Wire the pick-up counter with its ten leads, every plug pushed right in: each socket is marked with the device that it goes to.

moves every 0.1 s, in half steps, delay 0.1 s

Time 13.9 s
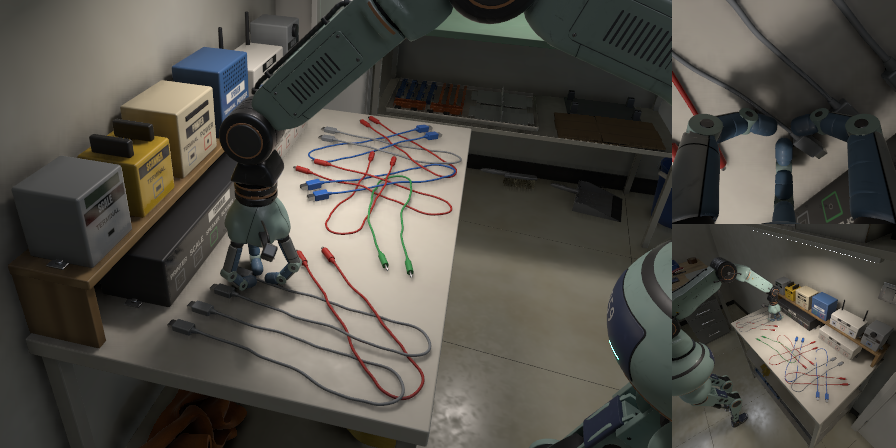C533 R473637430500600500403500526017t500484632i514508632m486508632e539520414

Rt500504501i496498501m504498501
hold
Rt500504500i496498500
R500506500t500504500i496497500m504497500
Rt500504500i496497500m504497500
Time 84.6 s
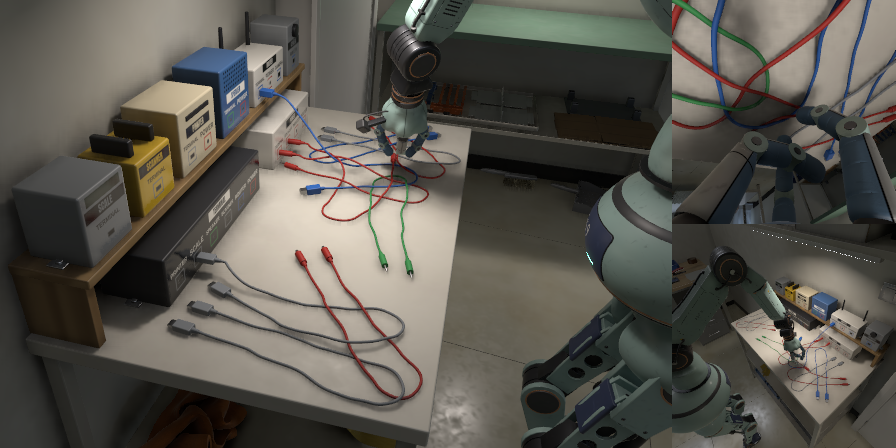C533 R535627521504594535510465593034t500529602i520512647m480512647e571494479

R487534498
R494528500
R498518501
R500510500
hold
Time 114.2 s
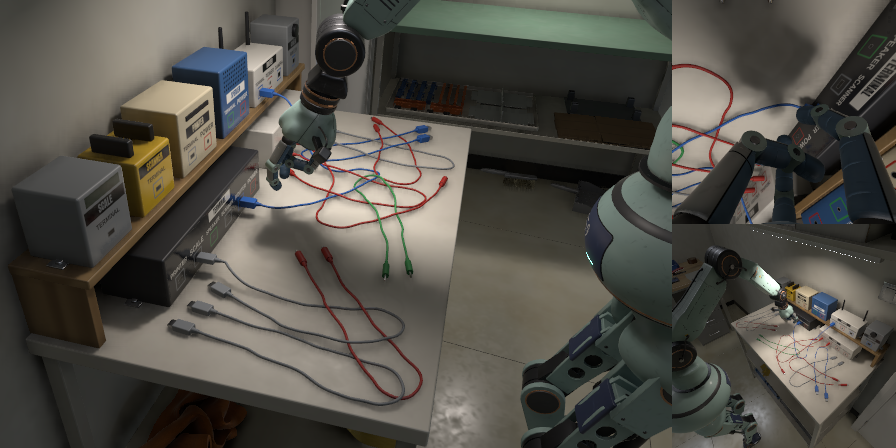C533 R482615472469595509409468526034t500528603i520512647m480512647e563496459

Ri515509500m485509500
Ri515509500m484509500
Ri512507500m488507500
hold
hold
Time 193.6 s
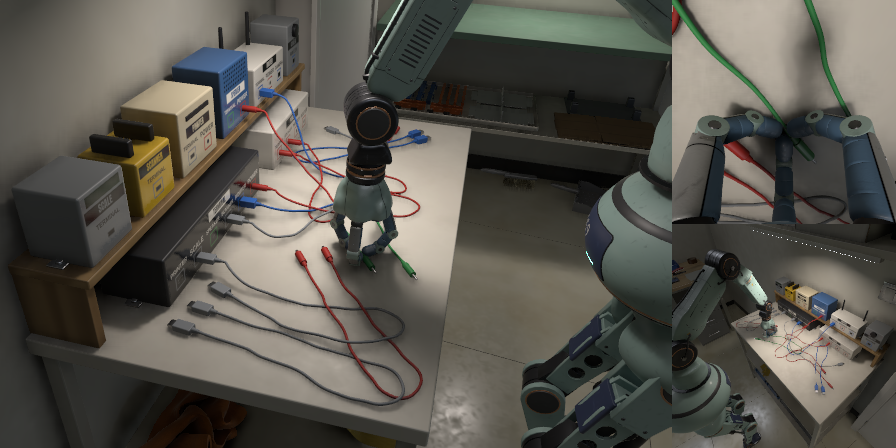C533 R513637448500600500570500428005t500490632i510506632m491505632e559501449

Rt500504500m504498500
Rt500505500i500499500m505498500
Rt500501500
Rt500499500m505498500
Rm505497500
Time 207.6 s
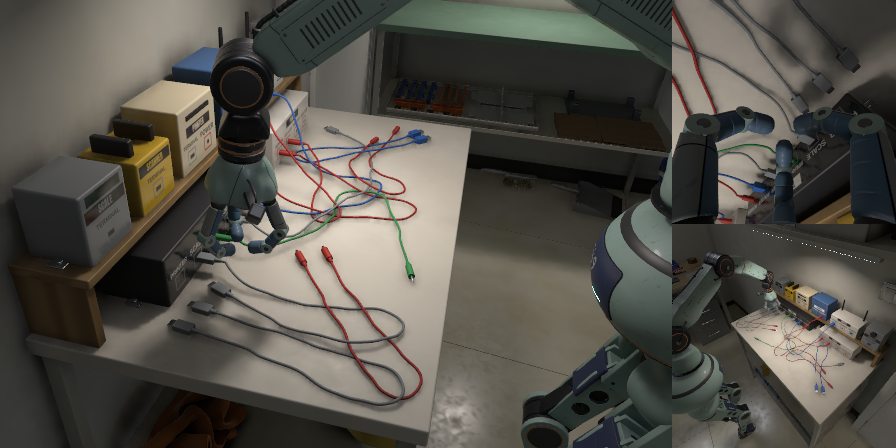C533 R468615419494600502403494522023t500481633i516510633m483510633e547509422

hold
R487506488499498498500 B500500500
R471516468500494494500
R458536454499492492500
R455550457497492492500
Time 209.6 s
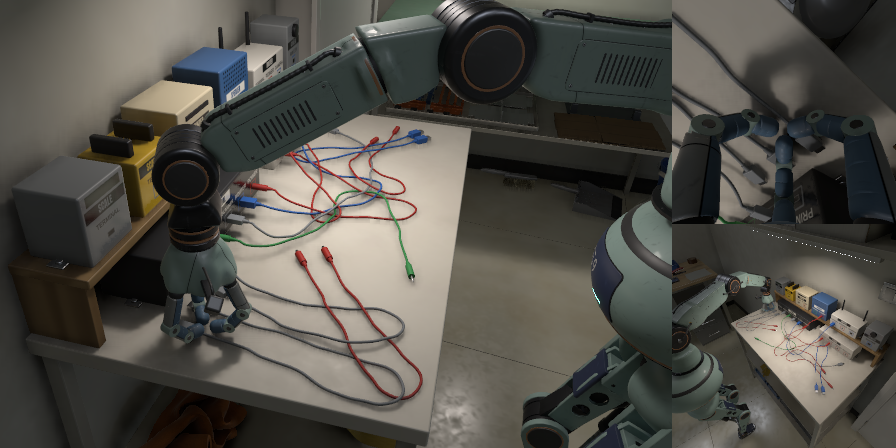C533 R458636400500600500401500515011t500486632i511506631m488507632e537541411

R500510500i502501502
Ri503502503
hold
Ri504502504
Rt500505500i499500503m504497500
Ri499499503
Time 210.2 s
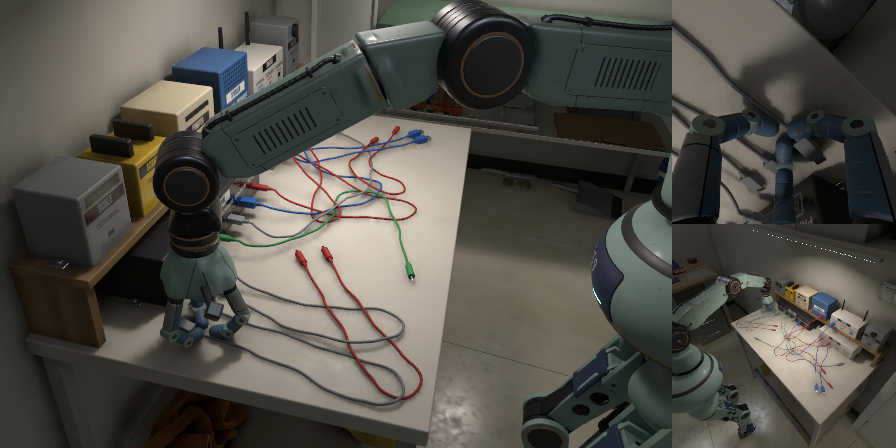C533 R458637400500600500401500515010t500487632i510506630m488507632e537542411

Ri498499502
Rt500504500i503501502m504498500
Rt500504500m504498500
Rt500505500m504498500
Rt500505500m504498500
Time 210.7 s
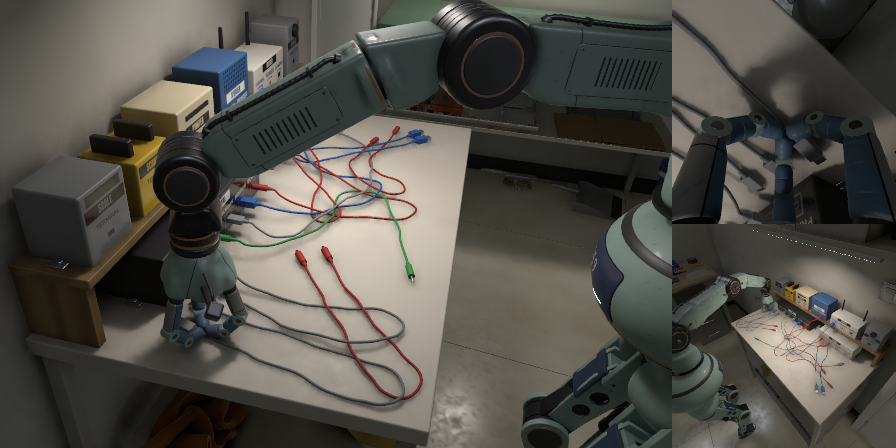C533 R458636400500600500401500515002t500492633i510506630m493504633e537542411

Rt500505500m504497500
Rt500506499m505497499
Rt500506499m505496499
Rt500507499m505495499
Rt500506495i495497497m507494493
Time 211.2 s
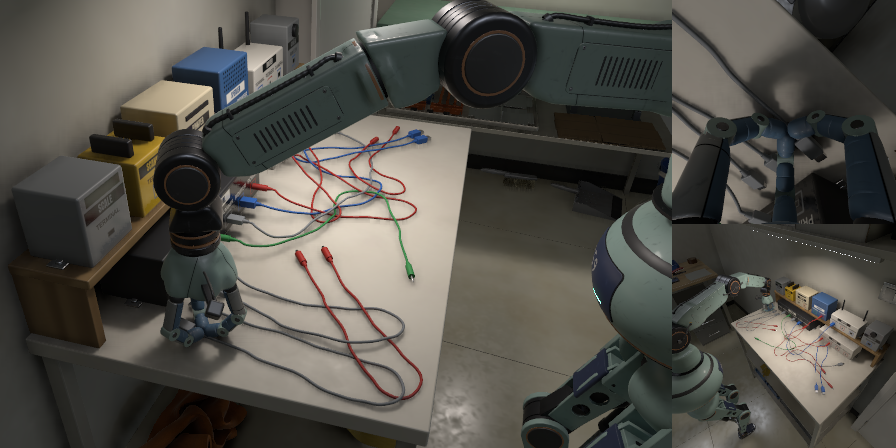C533 R458636400500600500401500515001t500494635i511507631m495505635e537541411

Rt500512491i488493492m514490487
Rt500516487i483490487m519487481
hold
Ri485491488
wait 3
R500506500
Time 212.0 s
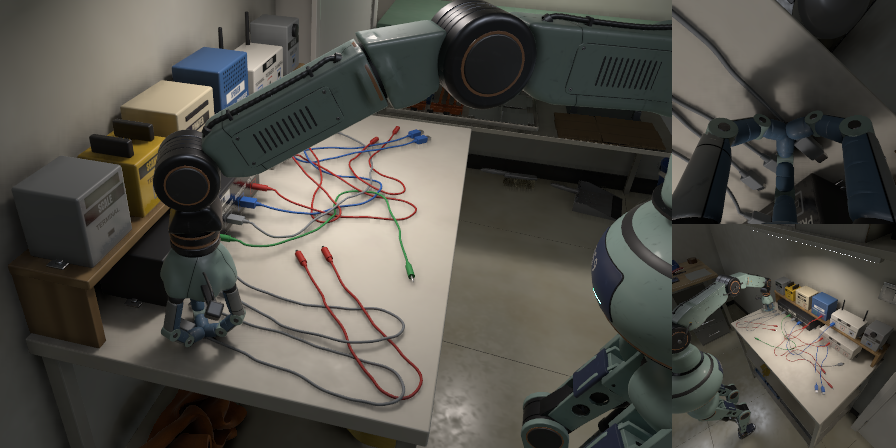C533 R458636400500600500401500515000t500496633i509506631m495504633e537542411

R500502500
R504494501t500513489
R506484500
R508468499t500513489i486492488
R510460498
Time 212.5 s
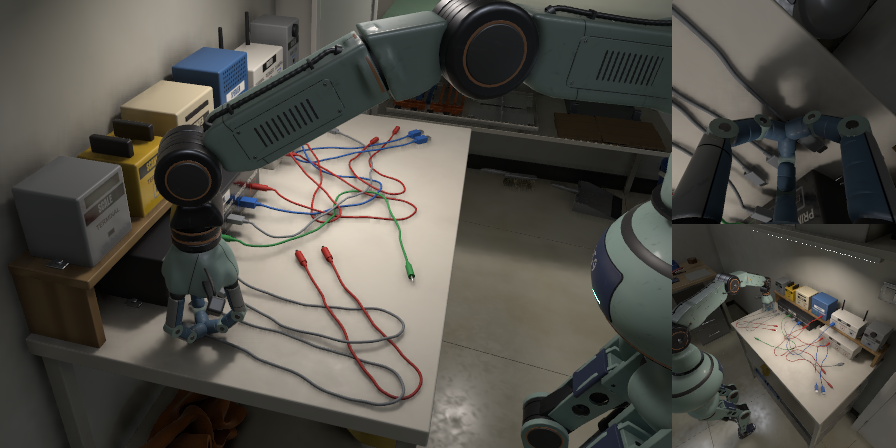C533 R459633399500600500401500515000t500497633i509504631m497506633e538537411

R508470499
hold
hold
hold
Rt500509493i490495492m513489488
Rt500504496i495498496m507493493
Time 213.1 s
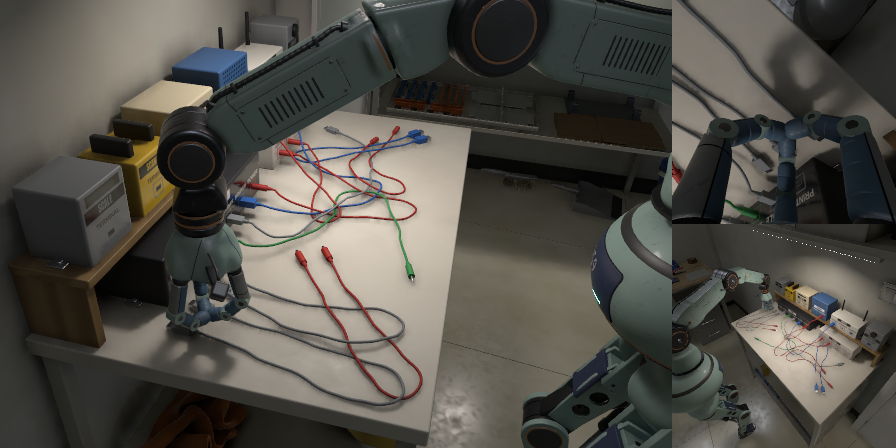C533 R460629399500600500401500515000t500496633i509504631m496506633e539533411

Rt500500499i500501500m502496498
Rt500500498m502497497
hold
Rt500501498
hold
Rm502498498
R502502499t500497499i501502500m499500498
R503504497500498500500t500490500i504504501m492504500
R504506492t500486500i507505501m488506500
R505508490500498500500t500488501m489506501
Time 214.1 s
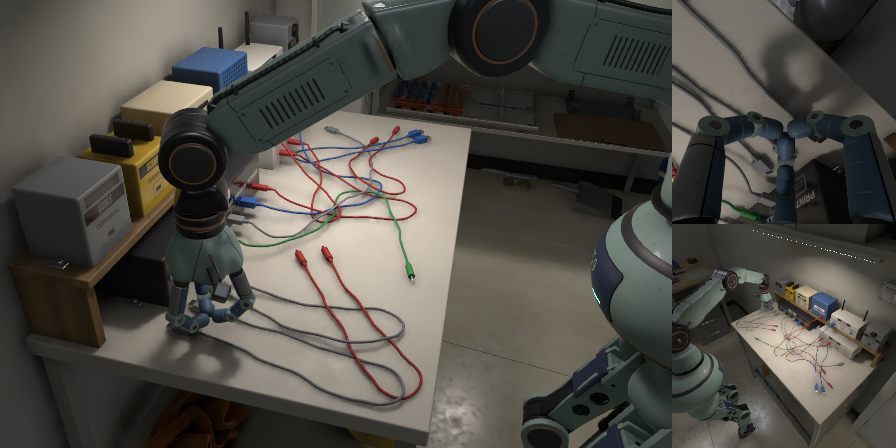C533 R460630399500600500401500514013t500485632i513508632m490508632e539533411

R507508489t500494501
R507508489500498500500t500499500m497501500
R503506490m499499500
R502504493
hold
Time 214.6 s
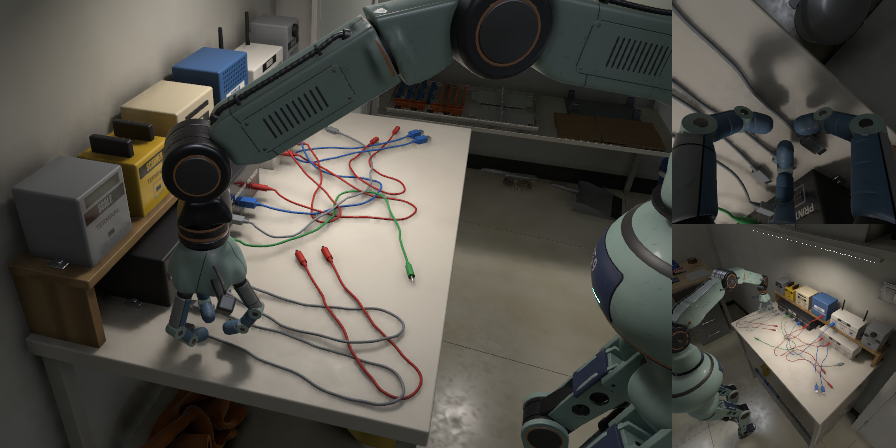C533 R461632396500600500401500513024t500480632i516510632m483511633e539533409

hold
Rt500501500i500499500m501499500
hold
R499500503t500504500i497498500m503498500
R491504510500498500500t500505497i493496495m507495495
R483510517500496500500t500503500i498499500m502498500
R482520515t500506496i491495494m509495494
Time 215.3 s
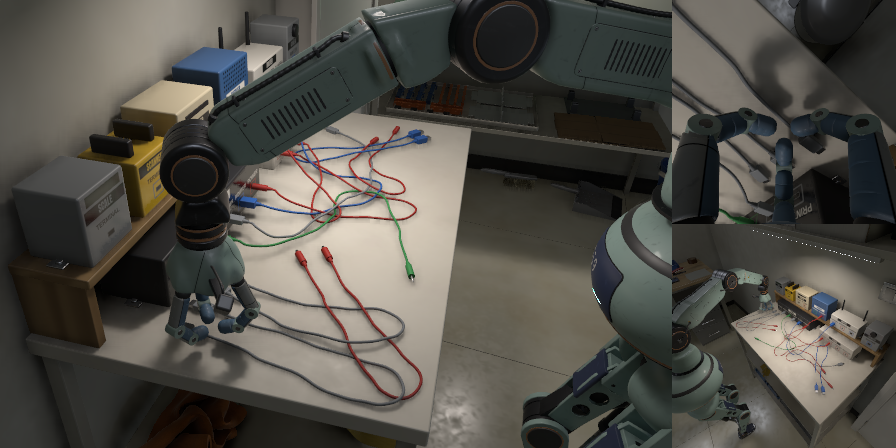C533 R460632398500600500401500511013t500484631i512507630m488507630e538536410

R485526512t500498501i502501502m498501502
R494524506t500499502i502501502
R499516503t500497503
R500508500i503502503
Ri504502504
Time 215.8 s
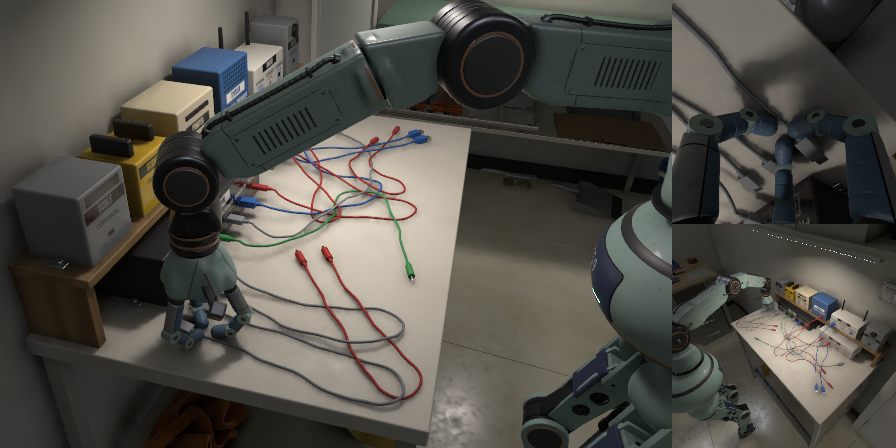C533 R458637399500600500401500511014t500484632i511506630m486508632e537542411

Ri504503504
Ri505503505
Rm499501501
R500498500i506504505
R500492500t500499501i506504506
R499492496i503502502
R500496494i499500499
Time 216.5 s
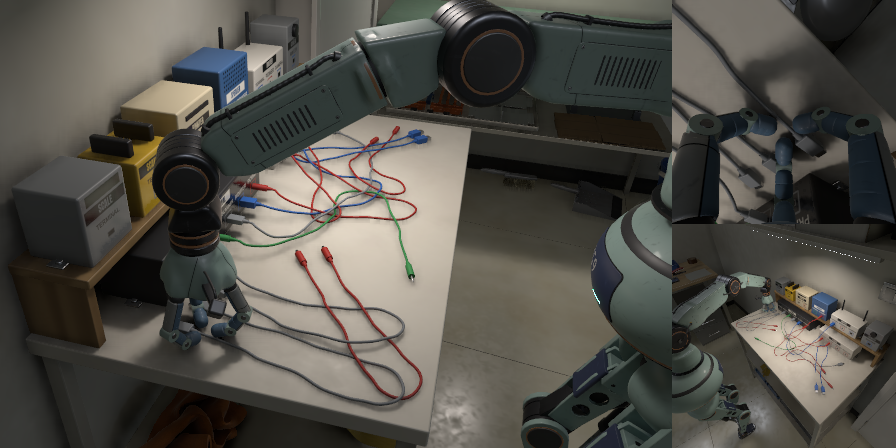C533 R458635399500600500401500511019t500483633i517510635m486508633e537541411

R501504496i498499498
R500508500t500501500i498499498
R500510500
R500510500
Ri499499500
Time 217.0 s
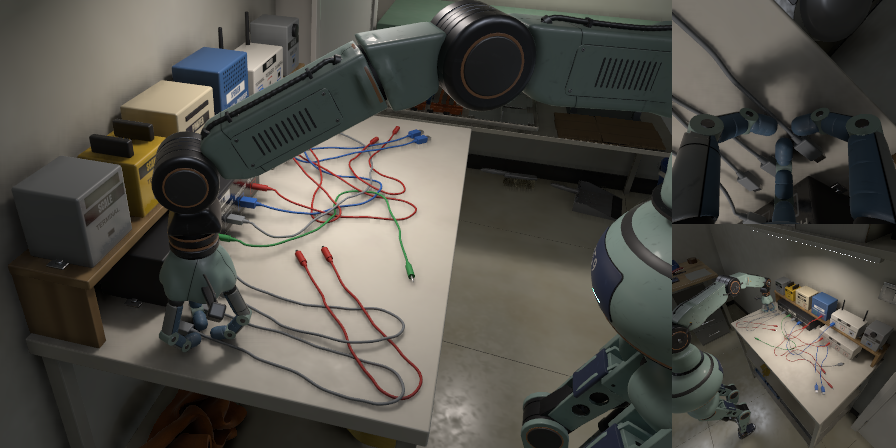C533 R458637399500600500401500511017t500484632i514509632m486508632e537542411

hold
Rt500499500m501500500
hold
Rt500504501i496498501m504498501
Rt500504501
Rt500504501m504498501
Rt500504500i496498500m504497500
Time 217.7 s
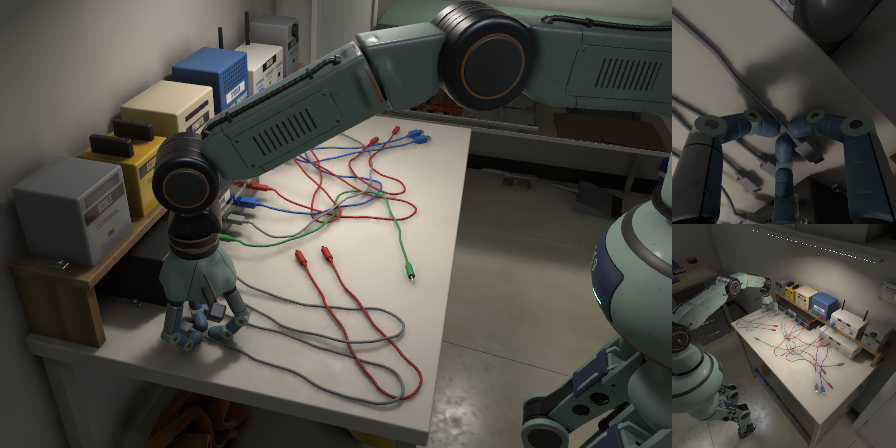C533 R458637399500600500401500511008t500488632i510506632m490506632e537542411

Rt500504500i496497500m504497500
Rt500504500m504498500
Rt500504500i496497500m504498500
Rt500505500i500499500m505498500
Rt500503500
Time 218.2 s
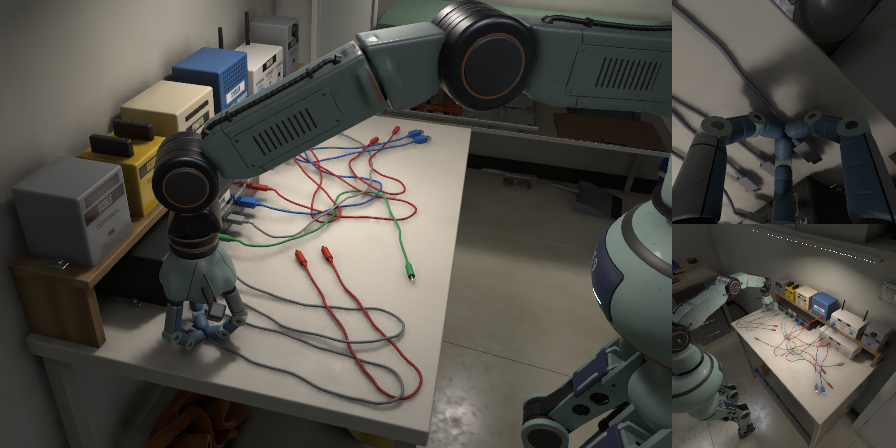C533 R457636399500600500401500511003t500492633i509505633m492504633e537542411

Rt500503498i495497497m505498497
Rt500508494i488493491m511494491
Rt500512490i482490485m516491485
Rt500513490i481489484m518490484
Rt500513490
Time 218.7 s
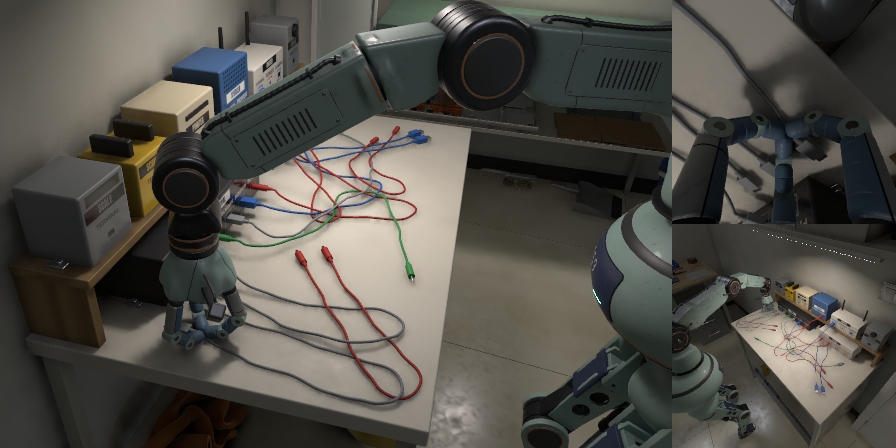C533 R457637399500600500401500511000t500493632i509505632m494504632e537542411

Rm516490485
hold
hold
R503504501
R503500501
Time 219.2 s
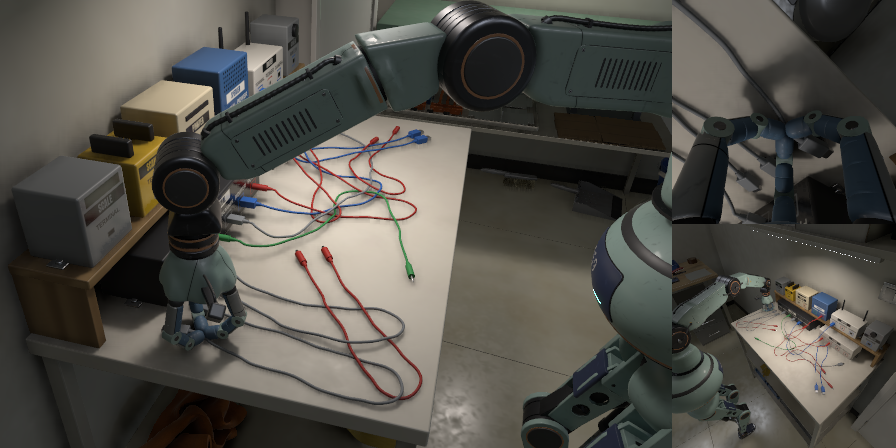C533 R458637399500600500401500511000t500493632i509505632m495504632e537542411

R504494501
R506482500
R508466499
R510460498
R506472500
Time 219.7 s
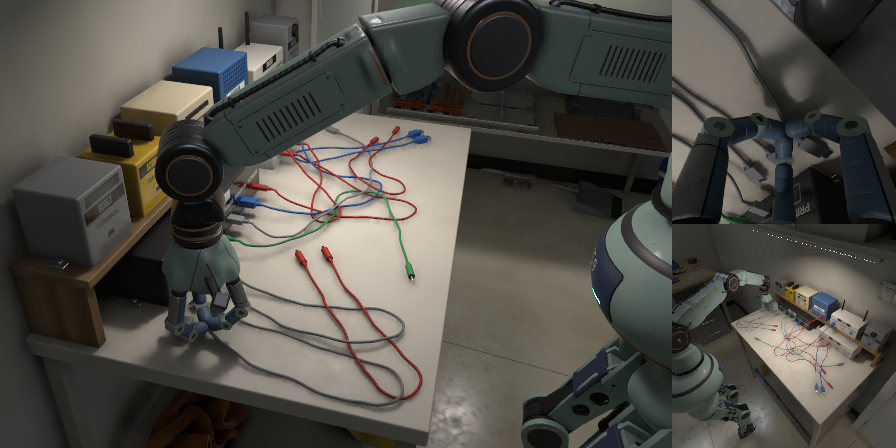C533 R459630399500600500401500511000t500493632i509505633m494503632e538534411

R502490499i481489484
R500500500
hold
R503500501t500515487i478488480m520489481
R513496506t500522479i471484467m526485468
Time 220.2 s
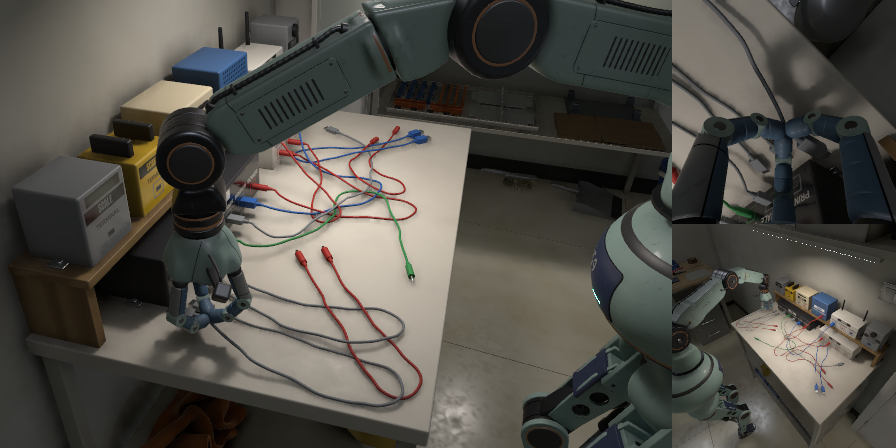C533 R460629399500600500401500511000t500493633i509505633m494503632e539533411

R526490512t500523478i470483465m527485466
R547484523501500502500
R567478533499500503500m528484466
R580472539
R583470540500502500500
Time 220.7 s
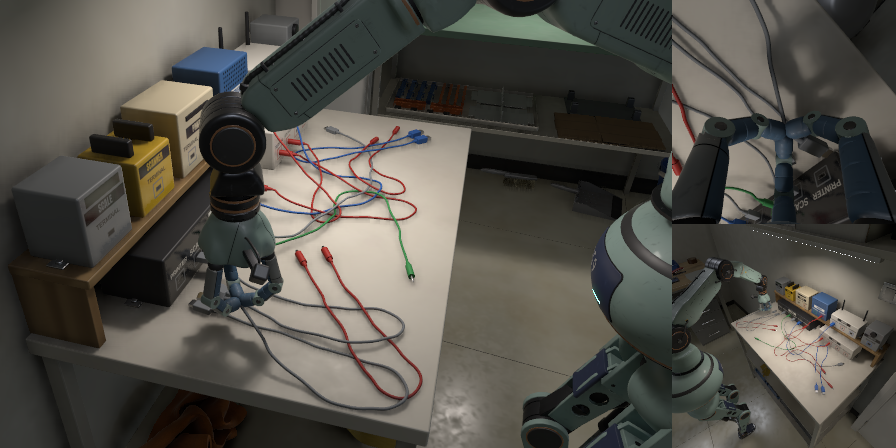C533 R474624405498600499401498511000t500494632i508505633m494503632e545512415

R582472543500502500500
R578472546500502500500
R567474556
R551474569500502500500
R533476579
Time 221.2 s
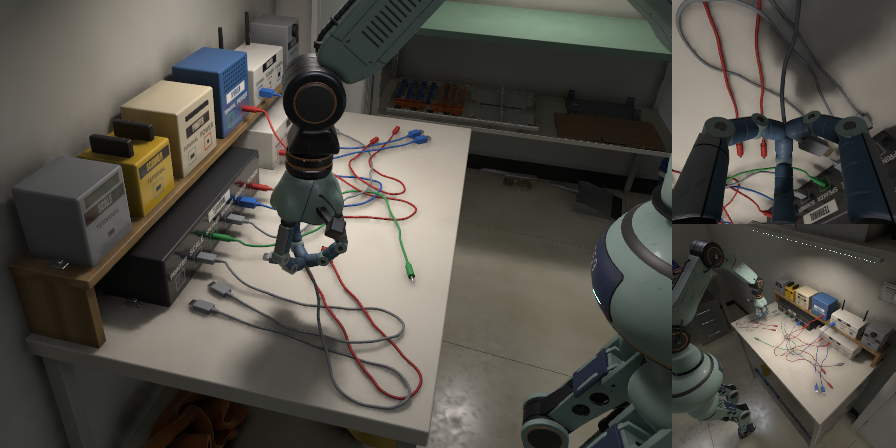C533 R493617420497600499401497513000t500494632i508505633m494503632e557494423

R526474589
R522476590499500498500
R518476589
R507476585500502500500
R493476573501502502500
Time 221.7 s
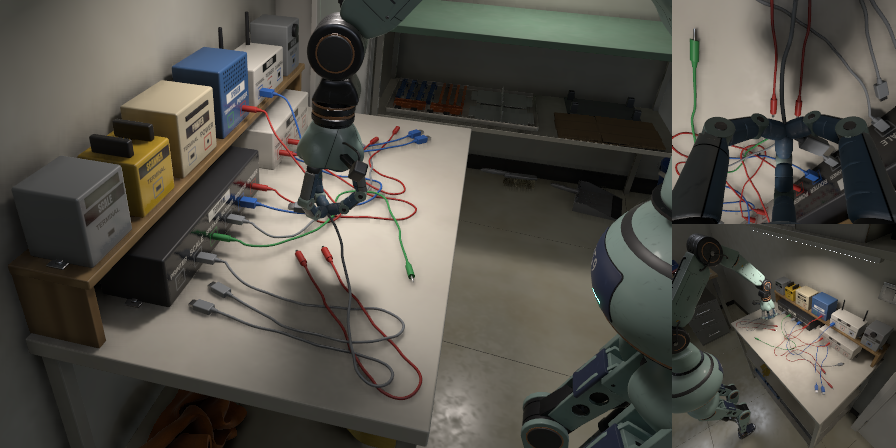C533 R498610444496600498401497514000t500494632i508505633m494503632e563488435

R460478549501502502500
R427480527501502502500
R407482513501502502500
R401484508499502503500
R409492508499502503500
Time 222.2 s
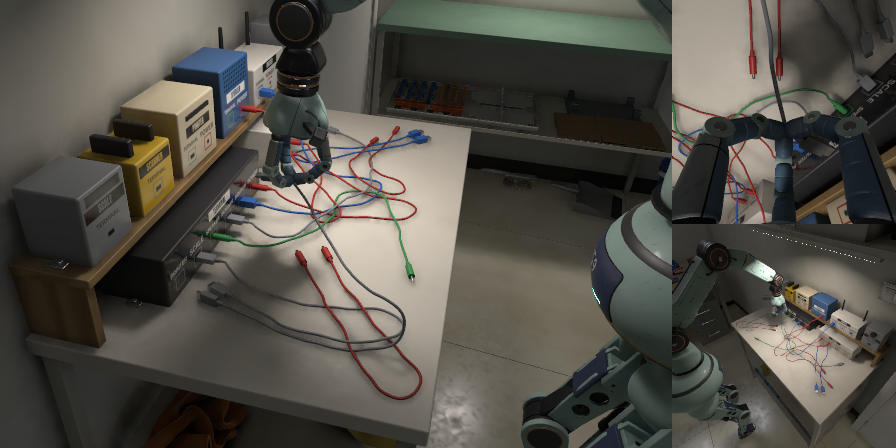C533 R479604452495600498401495516000t500494632i508505633m494503632e556497438

R423498511
R433502514
R443504514
R461504510
R477502506
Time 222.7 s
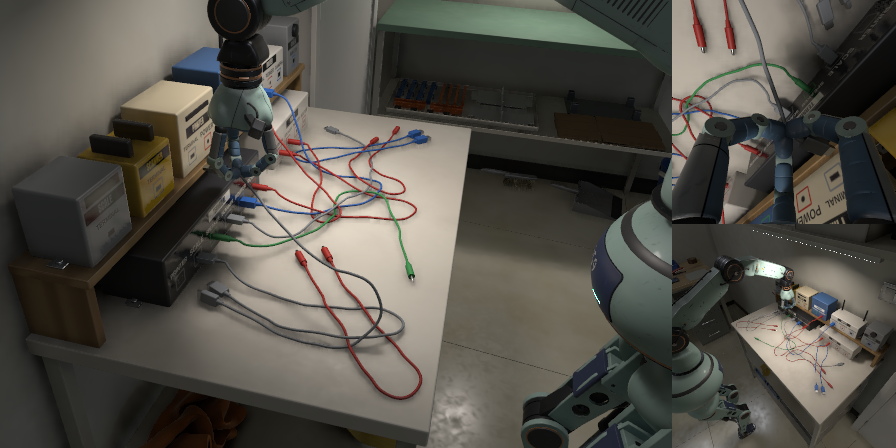C533 R463604455495600498401495516000t500494632i508505633m494503632e546513440

R490502502
hold
R500500500
hold
hold
R495496510496508501500
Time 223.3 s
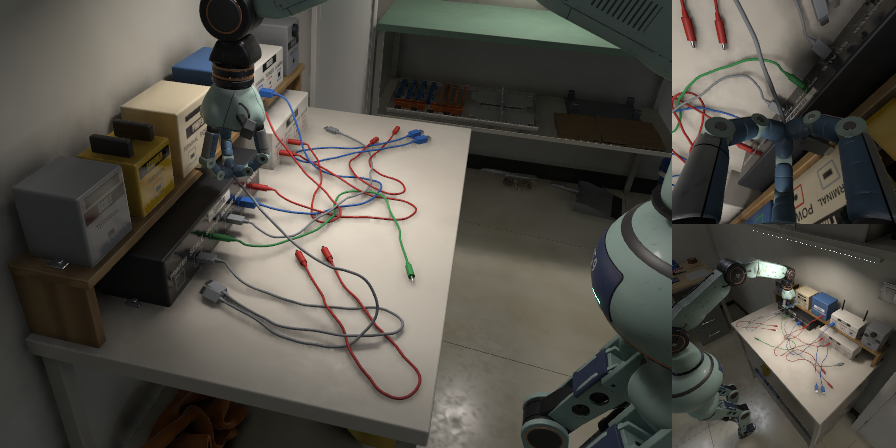C533 R461605455494600498401495516000t500494632i508505633m494503632e546515440

R492492520492516503500
R494492524492518503500
R495492521492516503500
R494496513496510501500
R492502507
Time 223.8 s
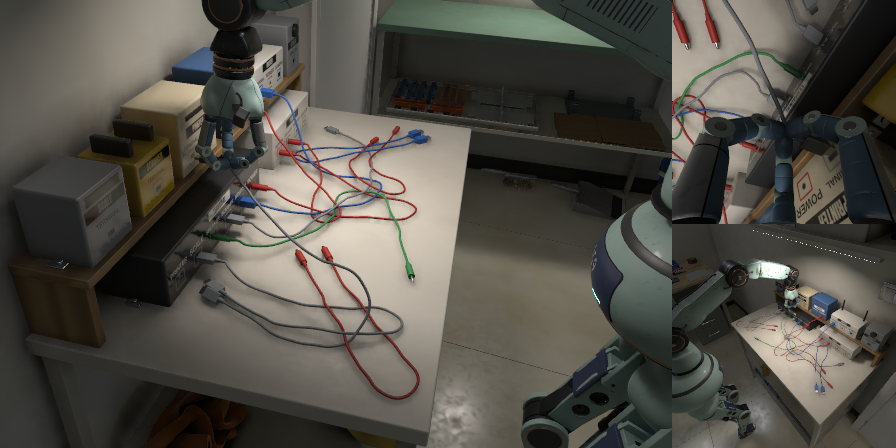C533 R460603460491599493405494529000t500494632i508505633m494503632e546517444

R491504503
R493504505
R495504504
R495504504
R494502502
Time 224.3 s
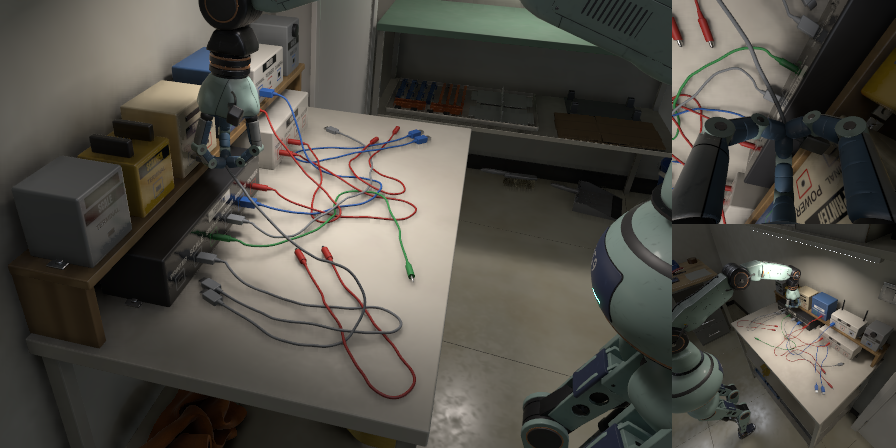C533 R458604461491599493405494530000t500494632i508505633m494503632e544520445

R494500502
hold
hold
R502502499
R508500497
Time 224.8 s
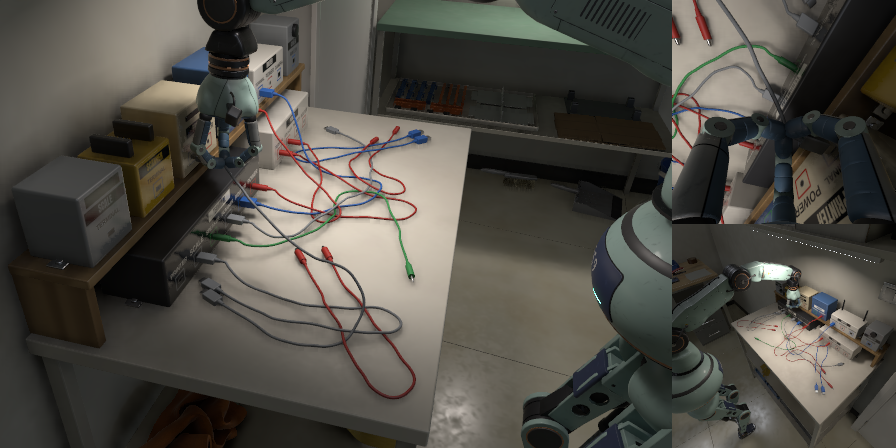C533 R458604462491599493405494530000t500494632i508505633m494503632e544520445

R509494495
R506490494t500520482i473484471m525486472
Rt500517485i476486476m522487477
hold
R496502501t500518484i475486474m523487475
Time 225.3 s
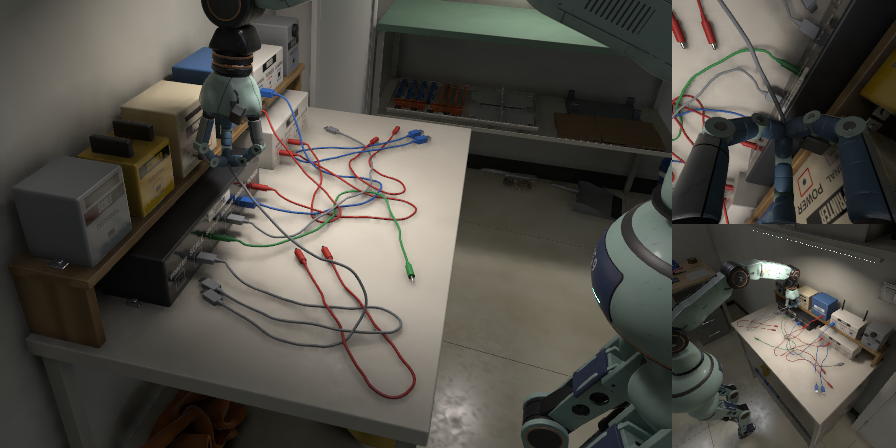C533 R459603461491599493405494530000t500494633i508505633m494503632e545517444

R492502503
R493504505t500519483i474485473m524487474
R495504504i474485472m524486473
R495502504t500520482i473485471m525486472
R494500502t500521481i473484469m526486470
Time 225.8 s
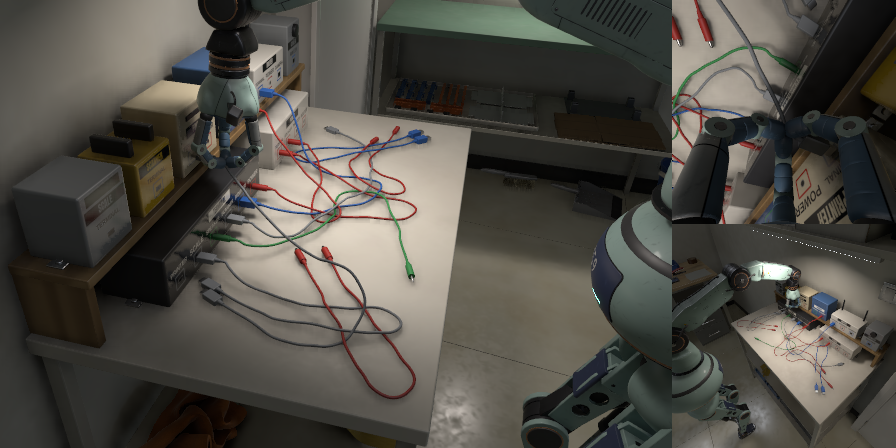C533 R458604461492599493405494530000t500494633i508505633m494503632e544520445

R494500502t500523478i471483465m528485466
Ri470483464m528485465
hold
hold
hold
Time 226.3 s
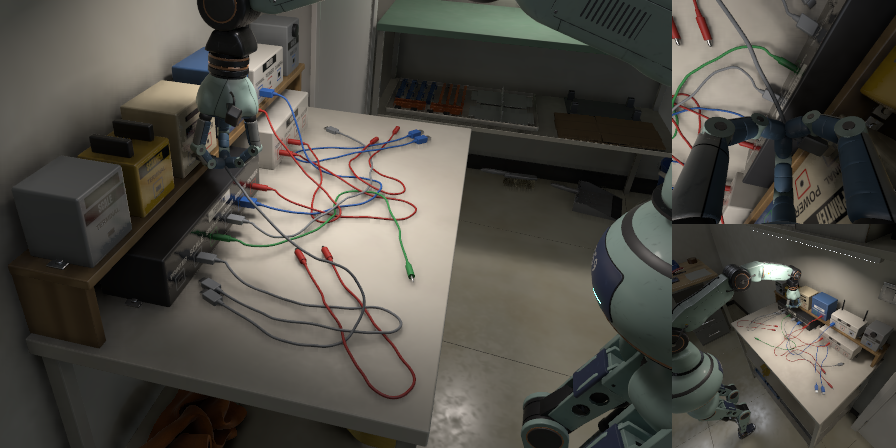C533 R458604462492599493405494530000t500494632i508504633m494503632e544521445

R502500499
R507500495
R508500486
R508502476t500520481i473484470m526486471
R506504470t500517485i476486476m522487477
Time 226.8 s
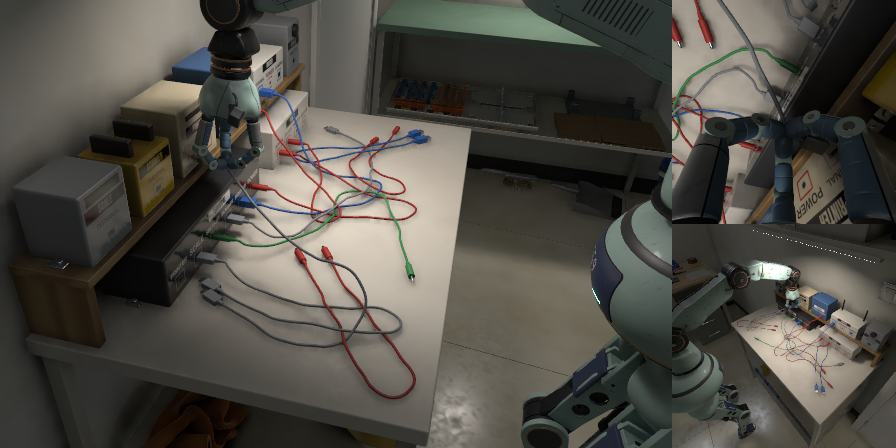C533 R459604460491599493405494530000t500494632i508505633m494503632e545517443

R502502471i476486475m523487476
R501502478t500518484i475486474m523487475
R502502487t500519483i475486473m524487474
R502502493i474485473
Ri474485472m525486473
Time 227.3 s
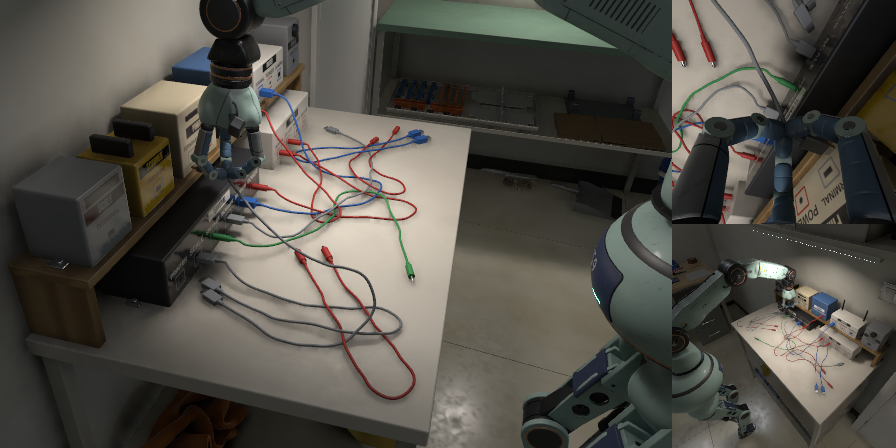C533 R460605454491599493405494530000t500494633i508505633m494503632e546515441

R500500500t500520482i473485471m525486472
Rt500521481i473485470m526486471
Ri472484469m526486470
R500498506t500521480i472484468m527485469
R501496515t500522479i472484467m527485468
R500492523i471483466m527485467
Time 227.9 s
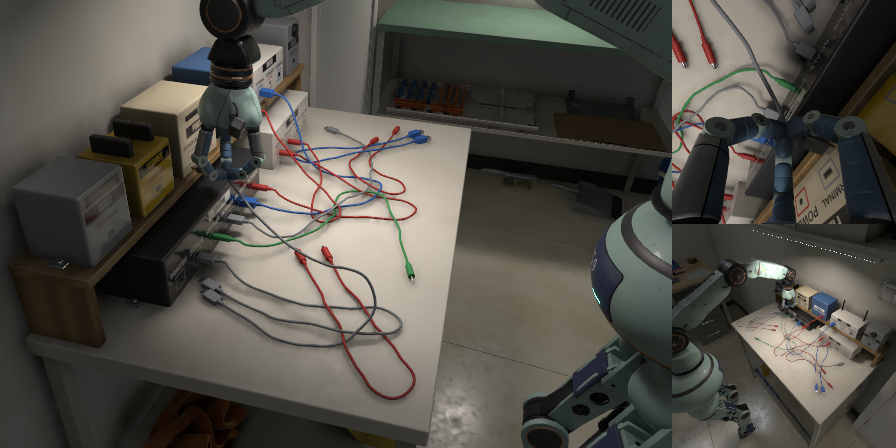C533 R460604454491599493405494530000t500494633i508505633m494503632e546515441

R499490528502502499500
R498492524t500523478i471483465m528484466
R498496518i470483464m528484465
R498500511
R494502506
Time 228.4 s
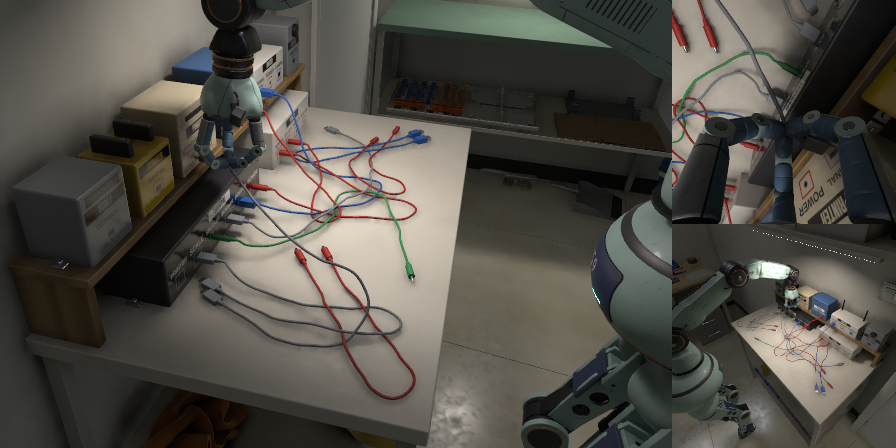C533 R459603460492599494405494530000t500494633i508505633m494503632e546517444

R493502505
R492504503
R494504502
R494504502
R495500504
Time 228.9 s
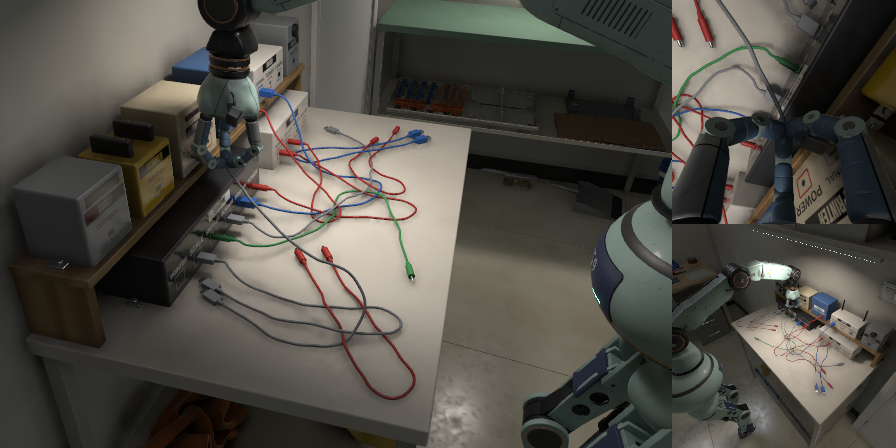C533 R458604461492599494405494530000t500494633i508505633m494503632e544520444

R495502504
hold
hold
hold
R496496499502500506500
